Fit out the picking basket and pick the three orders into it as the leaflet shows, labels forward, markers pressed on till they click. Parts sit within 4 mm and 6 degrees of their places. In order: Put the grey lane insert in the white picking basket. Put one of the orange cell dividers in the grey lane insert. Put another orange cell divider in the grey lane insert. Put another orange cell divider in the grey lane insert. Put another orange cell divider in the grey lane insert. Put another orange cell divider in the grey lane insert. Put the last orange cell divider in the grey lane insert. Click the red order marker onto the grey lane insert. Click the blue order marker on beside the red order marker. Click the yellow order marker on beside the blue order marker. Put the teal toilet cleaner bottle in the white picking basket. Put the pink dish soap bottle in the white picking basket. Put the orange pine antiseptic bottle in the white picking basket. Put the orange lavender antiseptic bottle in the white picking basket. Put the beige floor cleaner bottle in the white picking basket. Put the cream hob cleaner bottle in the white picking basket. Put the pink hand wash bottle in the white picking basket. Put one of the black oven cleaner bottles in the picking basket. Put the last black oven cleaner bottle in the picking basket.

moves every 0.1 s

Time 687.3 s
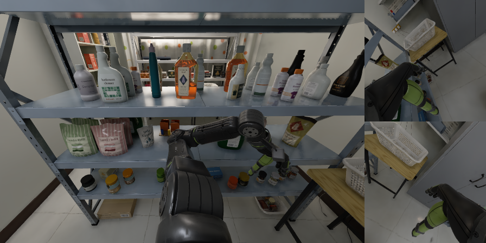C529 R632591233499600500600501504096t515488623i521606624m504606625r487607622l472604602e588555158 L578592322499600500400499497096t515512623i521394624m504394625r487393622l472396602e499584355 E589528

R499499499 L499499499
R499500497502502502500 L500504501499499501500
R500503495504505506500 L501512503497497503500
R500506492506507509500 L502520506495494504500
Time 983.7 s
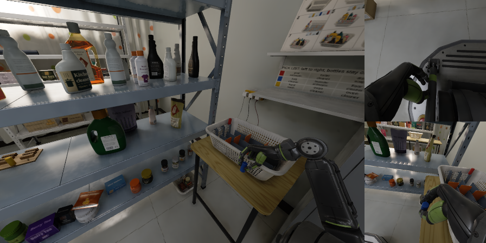C529 R567601342452587487465495594012t515534624i524559625m505562625r490543556l478542551e606612271 L458741213557582497573448457017t515470624i523438625m506437625r490459566l479461560e463627163 E471529

R483482549500503500500
R483482549500503500500
R483482549500503500500
R484482550500504500500
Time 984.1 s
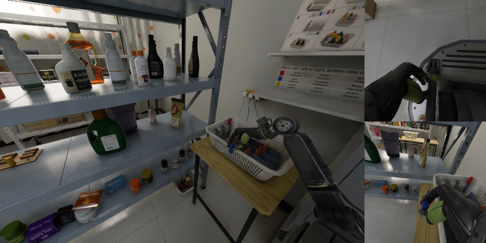C529 R560594363452587487469496595012t515534623i524559625m505562625r490543556l478542551e609598289 L458741213557582497573448457017t515470624i523438625m506437625r490459566l479461560e463627163 E471529

R485483549500506499500
R489485547500511499500
R495488545500516500500
R501493538501518500500
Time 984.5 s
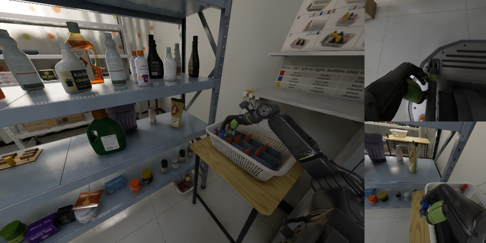C529 R556588383451587493483499599012t515534623i524559625m505562625r490543556l478542551e611580300 L458741212557582497573448457017t515470624i523438625m506437625r490459566l479461560e463627163 E471529

R504497530501519499500
R504498526500520499500
R504498525500519500500
R504499525500519500500
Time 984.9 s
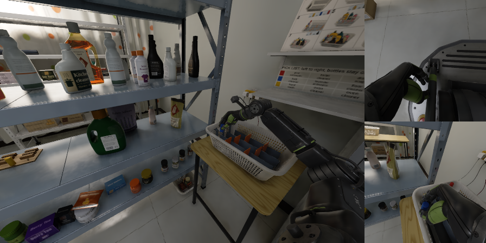C529 R558587396452587506511499599012t515534623i524559625m505562625r490543556l478542551e609576305 L458741212557582497573448457017t515470624i523438625m506437625r490459566l479461560e463627163 E471529

R504500525499519499500t499516494i499496498m500487494
R504499525499519499500t499519493i498494498m500486493
R504499525500519499500
R504499524500519499500
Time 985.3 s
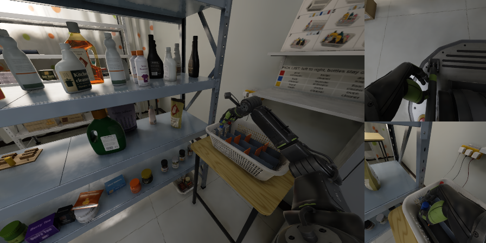C529 R561587407456588519539500592012t515534624i523559624m505562625r490543556l478542551e601579312 L458741212557582497573448457017t515470624i523438625m506437625r490459566l479461560e463627163 E471529

R504499524499519499500
R504500524499518499500
R504500525499518499500
R504500525499519499500
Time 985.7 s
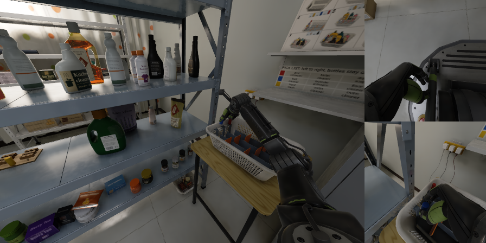C529 R564587418463589528563501577012t515534624i523559625m505562625r490543556l478542551e589579321 L458741212557582497573448457017t515470624i523438625m506437625r490459566l479461560e463627163 E471529

R504500524499519498500
R507504525500518498500
R511510526500516499500
R515517524500512499500
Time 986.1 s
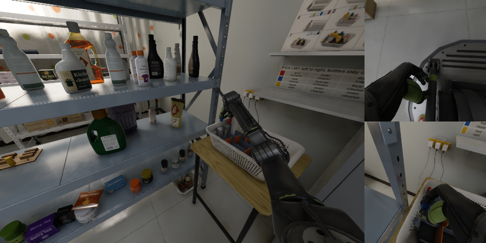C529 R568589430473589536582501558012t515534624i523559625m505562625r490543556l478542551e576576329 L458741212557582497573448457017t515470624i523438625m506437625r490459566l479461560e463627163 E471529

R517521520500507499500
R517522515500503499500
R515520511
R508512506
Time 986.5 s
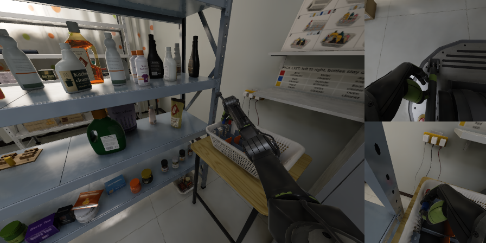C529 R576599437476590537585501552012t515534624i523559625m505562625r490543556l478542551e570573331 L458741212557582497573448457017t515470624i523438625m506437625r490459566l479461560e463627162 E471529

hold
R500499499500501500500t498516494i499496498m501487494
Rt497512496i500498499m501489495
hold
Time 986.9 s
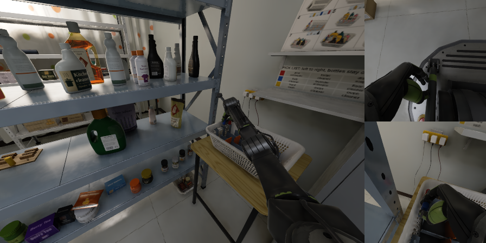C529 R577600438476590537586501551013t514533624i523559624m506562625r490543556l478542551e570573331 L458741212557582497573448457017t515470624i523438625m506437625r490459566l479461560e463627162 E471529

R499500500500500499500
R498500499501500498500t499513496
R498500499501500498500
R498500499501500498500
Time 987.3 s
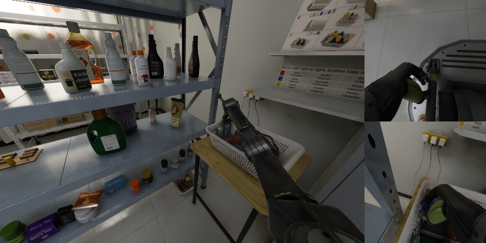C529 R576600438478590538586499551013t513533624i524559624m506562625r490543556l478542551e570574331 L458741212557582497573448457017t515470624i523438625m506437625r490459566l479461560e463627162 E471529

R498500499501500498500t500514495
R498500499500500498500
R498501499t500515495i499497499
R498503499
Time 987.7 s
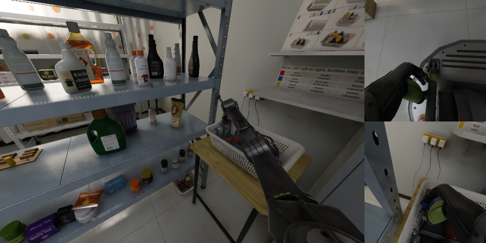C529 R576601437481590539586497551013t514533624i524559624m506563625r490543556l478542551e570575331 L458741212557582497573448457017t515470624i523438625m506437625r490459566l479461560e463627162 E471529

R499504500
R500504500t501515495
R499504500
R499503500
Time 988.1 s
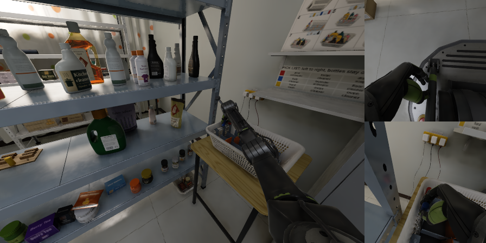C529 R576603437480590539586497551013t514533624i523559624m506563625r490543556l478542551e570576330 L458741212557582497573448457017t515470624i523438625m506437625r490459566l479461560e463627162 E471529

R499502499
hold
hold
Rt501516495m499487495
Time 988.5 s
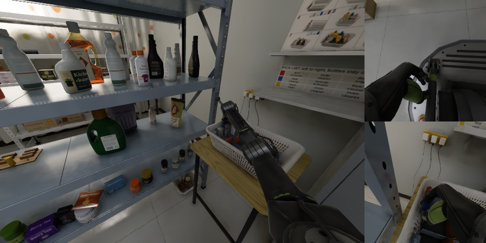C529 R576604437480590539586497551013t514533624i523559624m506563625r490543556l478542551e571576330 L458741212557582497573448457017t515470624i523438625m506437625r490459566l479461560e463627162 E471529

Rt500513496i500498499m499489495
hold
R500499499
hold
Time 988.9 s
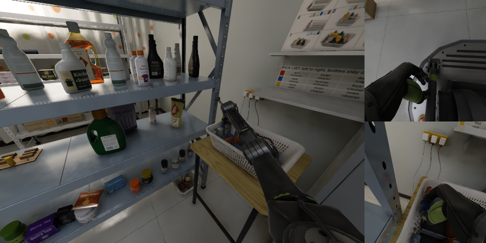C529 R576604437480590539586497551013t515533624i524559624m505562625r490543556l478542551e571576330 L458741212557582497573448457017t515470624i523438625m506437625r490459566l479461560e463627162 E471529

R500498499
hold
hold
R500499500
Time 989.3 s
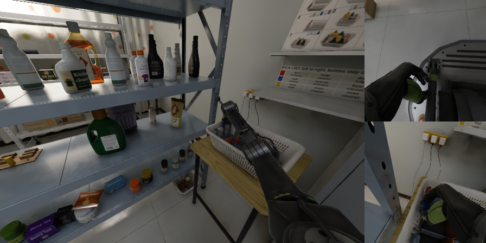C529 R576604437480590539586497551013t515533624i524559624m505562625r490543556l478542551e571576330 L458741212557582497573448457017t515470624i523438625m506437625r490459566l479461560e463627162 E471529

R500502500
R499504499
R499506499
R500507499t499514495m500488495
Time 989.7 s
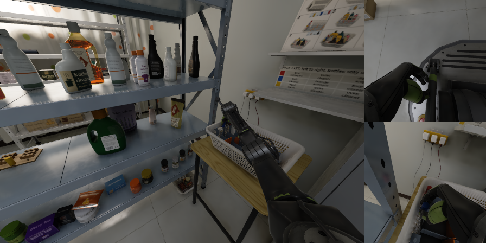C529 R576605437480590539586496551013t515533624i524559624m505562624r490543556l478542551e571577330 L458741212557582497573448457017t515470624i523438625m506437625r490459566l479461560e463627163 E471529

R500508500500500499500t499517494i499496499
R500509500t499519493i498495498m500487494
R500511500499500500500t498520493i498494498m500486494
R500512500t498519493
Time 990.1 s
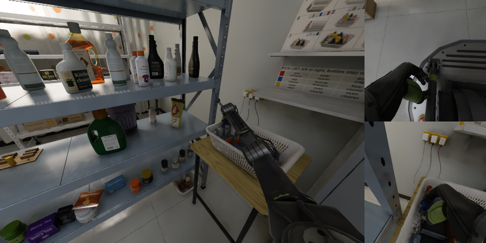C529 R576605438481589540585495552012t516534623i523559624m506562624r490543556l478542551e571578331 L459741213557582497573448457017t515470624i523438625m506437625r490459566l479461560e463627163 E471529

R500512500
R500513500
hold
R500514499t501521492i499493498m500489497
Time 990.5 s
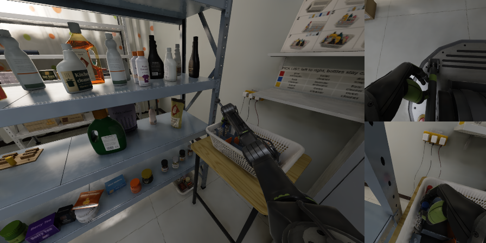C529 R576606438481589541585495552012t517534623i523559624m506562624r490543556l478542551e572578331 L459741213557582497573448457017t515470624i523438625m506437625r490459566l479461560e463627163 E471529

R500515500
hold
R500515500
hold
hold
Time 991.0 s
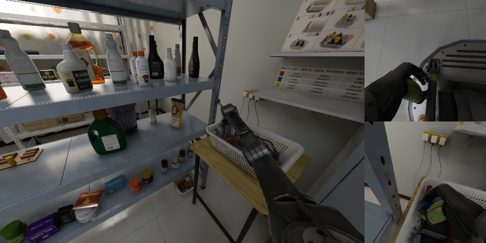C529 R576606438481589541585495552012t518534623i524559624m506562624r490543556l478542551e572579331 L459741213557582497573448457017t515470624i523438625m506437625r490459566l479461560e463627164 E471529

R500502502499500500500
R500502501498500500500
R500504500
R500504498
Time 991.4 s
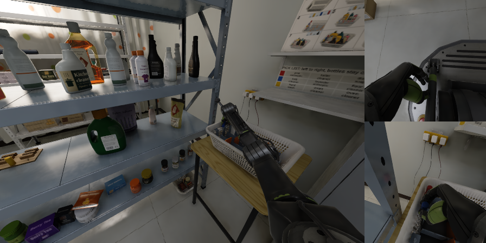C529 R576605437481590540585495552012t518534623i524559624m506562625r490543556l478542551e572578330 L459741213557582497573448457017t515470624i523438625m506437625r490459566l479461560e463627163 E471529

R500504498
hold
R500503498
R500503497
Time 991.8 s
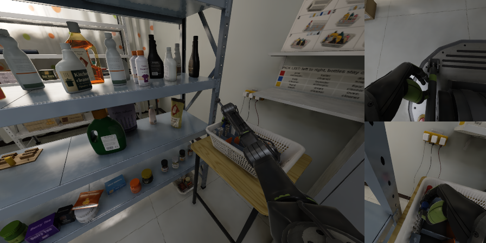C529 R576605437481590540585495552012t518534623i524559624m506562625r490543556l478542551e572578330 L459741212557582497573448457017t515470624i523438625m506437625r490459566l479461560e463627163 E471529

hold
R500503498
hold
hold
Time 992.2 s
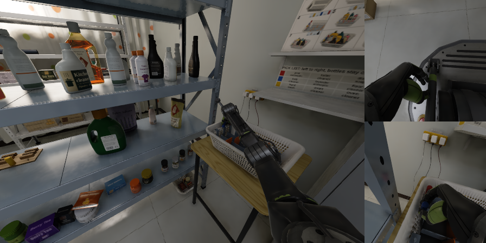C529 R576605436481590540585495552012t518534623i524559624m506562625r490543556l478542551e573579329 L459741212557582497573448457017t515470624i523438625m506437625r490459566l479461560e463627163 E471529

R499499500500500500500
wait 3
Rt500518493i498494497m499490496
Rt500508498i499497499m500496499
Rt500499500i500501500m500501500
Rt500497500i501503500m501503500
Rt500496500i500504500m500505500
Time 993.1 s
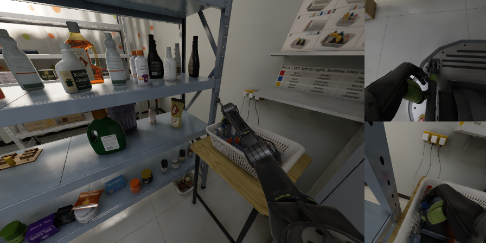C529 R576605436481590540585495552017t518531624i524562624m506564625r490543556l478542551e573579329 L458741212557582497573448457017t515470624i523438625m506437625r490459566l479461560e463627163 E471529

Rt499493500i500507500m500507500r500499504l500499503
Rt498493501i500506501m500504501
Rr500498507l501498506
Rt498498500l501499503
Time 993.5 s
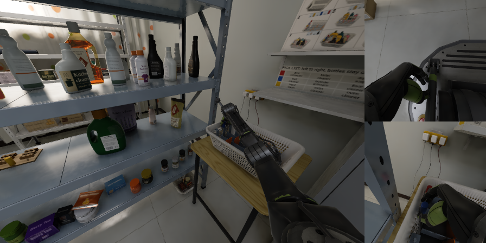C529 R576605436481590540585495552030t516524625i524568625m506569626r490541562l478540555e573579329 L458741212557582497573448457017t515470624i523438625m506437625r490459566l479461560e463627162 E471529

R499494499499500500500i500501500r500500504
R499489499r500500502l500500502
R497484498r500500502
R494480496
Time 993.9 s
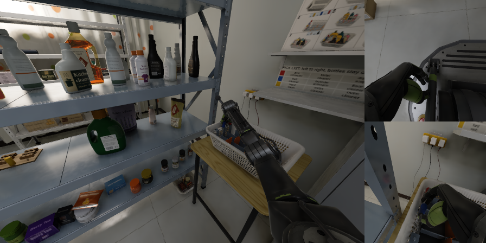C529 R576600435481590539585496552030t515524624i524569625m506569626r490541565l478539558e573577329 L458741212557582497573448457017t515470624i523438625m506437625r490459566l479461560e463627162 E471529

R486475492r500500502l501500502
R477471487500499500500
R467471485500494500500
R459475485500490501500
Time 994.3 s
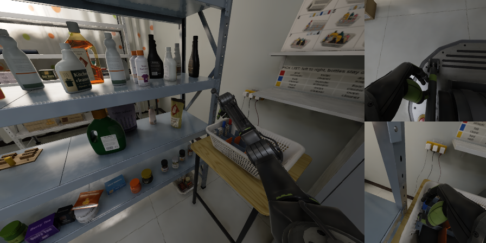C529 R564588430478590538582495557030t515524624i524569625m506569626r490541566l479539559e574577329 L458741212557582497573448457017t515470624i523438625m506437625r490459566l479461560e463627163 E471529

R455478485500488501500
R454478485500487500500
R453478484500486501500e495498502
R454479484500486501500e494496503
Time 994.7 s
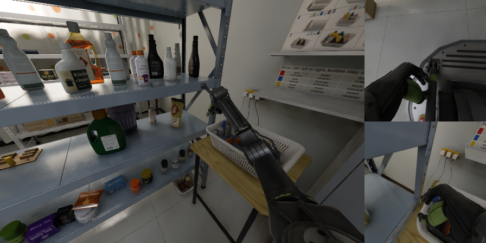C529 R544579423471589534569496572030t515524624i524569625m506569626r490541566l479539559e572577330 L458741212557582497573448457017t515470624i523438625m506437625r490459566l479461560e463627162 E471529

R455483482500487501500
R454486479500487501500
R454490476500487500500
R456494474500487500500
